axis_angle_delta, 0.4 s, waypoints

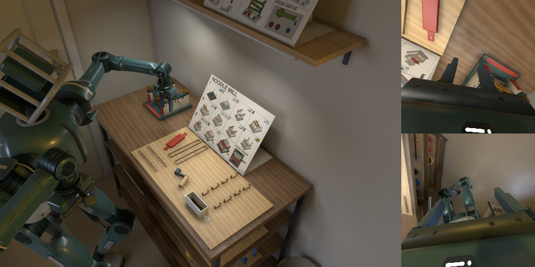R 281 -266 1114, -1 0 -100, -26 -97 0, 110. L 329 518 921, 0 1 -100, -88 47 0, 44. Base. Camera 684 -722 1854, -11 75 -65, 99 14 0

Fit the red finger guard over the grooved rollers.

right position: 0.0 0.0 0.0
left position: 6.5 -12.5 -7.2; rotation: -0.03 0.00 -1.00 4.3
base: 0.0 0.0 0.0
